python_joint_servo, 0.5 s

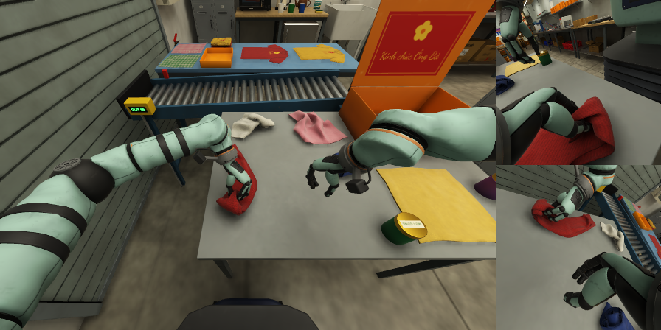R joints 128 82 -115 131 -108 55 -154, 437 -185 110, -22 -14 -97, 79 55 -26, 26, tips 12 20 104, 17 59 105, 3 59 105. L joints 82 37 -65 80 149 -102 -8, 447 36 36, -46 21 -86, 28 96 8, 1, tips 13 -29 105, 18 -43 106, 3 -42 106. Torso joints 150. Base. Head 0 36. Camera 212 -1 475, 64 0 -77, 0 -100 0
right.servo_j([2.234, 1.424, -2.007, 2.295, -1.880, 0.964, -2.691])
right.gripper.move(0.026)
right.move_thumb(0.012, 0.020, 0.104)
right.move_index(0.017, 0.059, 0.105)
right.move_middle(0.003, 0.059, 0.105)
left.servo_j([1.432, 0.649, -1.131, 1.405, 2.605, -1.789, -0.131])
left.gripper.move(0.001)
left.move_thumb(0.013, -0.029, 0.105)
left.move_index(0.018, -0.043, 0.106)
left.move_middle(0.003, -0.042, 0.106)
torso.move(0.150)
base.move(0.000, 0.000, 0.000)
head.move(0.001, 0.621)

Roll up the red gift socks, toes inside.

right.move_thumb(0.012, 0.020, 0.105)
right.move_middle(0.004, 0.059, 0.105)
left.servo_j([1.422, 0.654, -1.130, 1.420, 2.585, -1.776, -0.133])
left.gripper.move(0.000)
left.move_thumb(0.019, -0.071, 0.079)
left.move_index(0.014, -0.014, 0.088)
left.move_middle(0.004, -0.027, 0.096)
